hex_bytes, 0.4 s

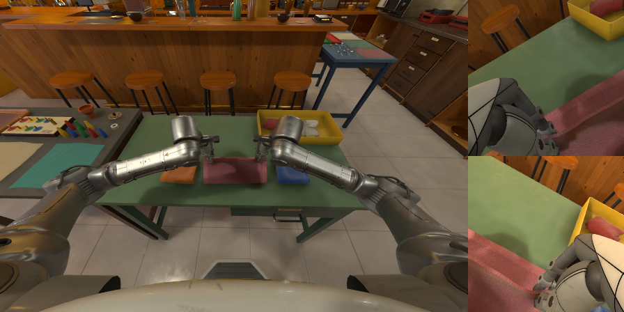R 108 522 421, -17 97 -18, 0 19 98, 0, tips 18 44 134, 25 58 136, 6 57 134, -11 51 132. L -100 523 421, 13 97 -18, 0 -18 -98, 0, tips 17 -40 136, 25 -54 136, 7 -54 137, -11 -52 132. Base. Head 0 50. Camera 1414, 0 77 64, 100 0 0

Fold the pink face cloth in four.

7E59668AEAA980786BFFF8008008008008008008008008008008008007E46A58AD5537FB79FFFF800800800800800800800800800800800800800800800800800
